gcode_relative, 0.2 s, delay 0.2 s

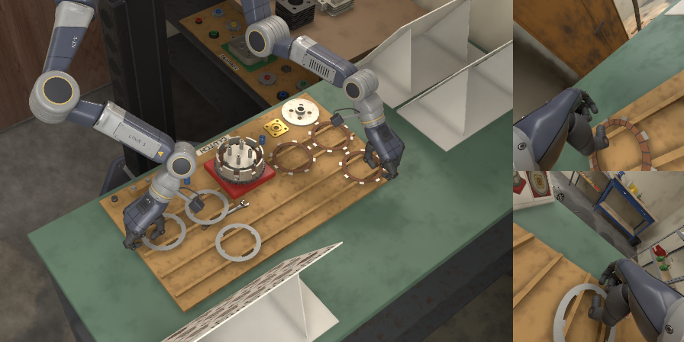R 490 -343 12, 0 -6 -100, 0 -100 6, 13, tips 17 27 107, 17 67 108, 6 43 75, -10 40 66, -22 40 59. L 679 238 44, 7 0 -100, -100 0 -7, 14, tips 17 -27 106, 17 -67 108, 6 -43 74, -10 -40 66, -21 -39 60. Base. Camera 1306 -699 1303, -49 42 -76, 61 79 3

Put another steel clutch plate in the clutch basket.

T1 G91 G1 X0.0 Y0.0 Z0.0 A0.0 B0.0 C0.0 S4.6
T1 M100 (index) 0.1 -2.4 0.1
